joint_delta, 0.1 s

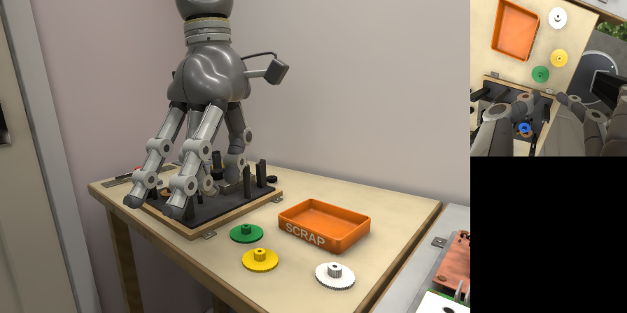R joints -38 9 -63 124 -7 60 131, 433 -145 902, 0 -1 -100, -100 -4 0, 29, tips 0 -27 176, 30 125 157, 0 25 178, -30 125 157. Torso joints 625. Camera 138 -383 1028, 79 56 -25, 57 -82 -7

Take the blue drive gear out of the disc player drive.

R448490523490482518553499t500500500i500500500m500500500r500500500
